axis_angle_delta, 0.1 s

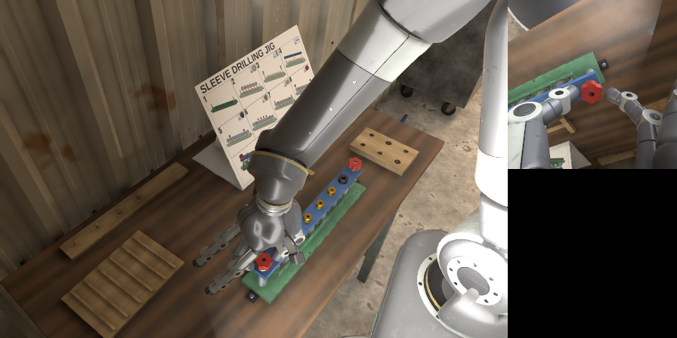R 392 15 116, 6 2 -100, 62 78 5, 40, tips 0 -33 176, 30 120 161, 0 31 178, -30 125 157. Base. Camera 217 410 816, 32 -62 -72, -88 -47 2

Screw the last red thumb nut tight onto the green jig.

position: 0.0 -0.1 0.0; rotation: 0.02 0.00 1.00 21.9; thumb: 0.0 0.0 0.0; index: 0.0 0.4 -0.4; middle: 0.0 0.0 0.0; ring: 0.0 -0.1 0.1
base: 0.0 0.0 0.0
